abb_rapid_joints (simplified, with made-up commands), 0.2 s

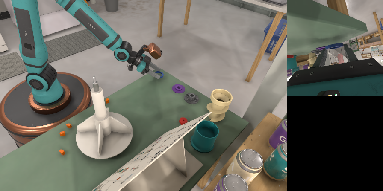R joints -28 5 132 0 -14 0, 676 323 36, 74 39 -55, -46 89 0, 54. Base. Camera 1092 -475 724, -39 61 -69, 84 55 2
MoveAbsJ [-27.7,4.9,131.8,0.1,-13.8,-0.2], v10, fine, tool0;
g_MoveTo 54.5;
Set_base [0.0,0.0,0.0];

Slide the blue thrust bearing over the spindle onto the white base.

MoveAbsJ [-25.2,-0.4,130.3,3.5,-6.9,-3.3], v300, fine, tool0;
g_MoveTo 51.9;
